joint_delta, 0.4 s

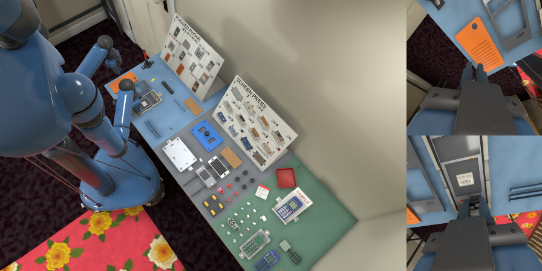R joints -49 -3 105 -1 -100 48, 325 36 25, 0 0 -100, 1 -100 0, 23. L joints 13 -12 125 0 -112 -59, 366 274 91, 0 0 -100, -73 -69 0, 13. Torso joints 748. Base. Camera 147 -804 1407, 25 32 -92, 79 -61 0

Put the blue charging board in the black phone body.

R500500500500499500504 B500500500
